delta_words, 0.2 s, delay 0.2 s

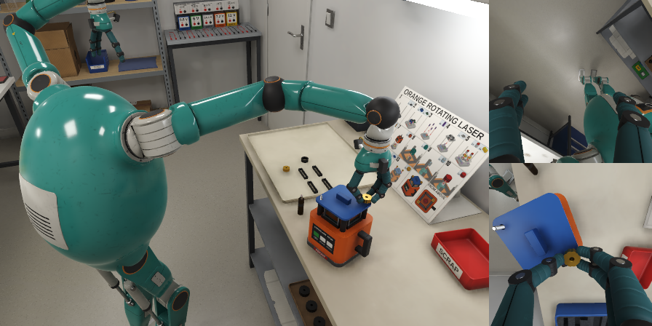R 291 589 717, 0 100 -1, 96 0 29, 16, tips 0 -17 145, 12 17 146, -12 16 146. L -510 382 1313, 0 100 0, 82 0 -57, 126, tips 0 75 145, 12 -74 147, -12 -74 147. Base. Camera 772, -2 55 83, 100 3 0

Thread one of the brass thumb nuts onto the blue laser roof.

R right 1 away 2 cw 44 close 15t500505498i500497499m500497499 L right 0 B500500500
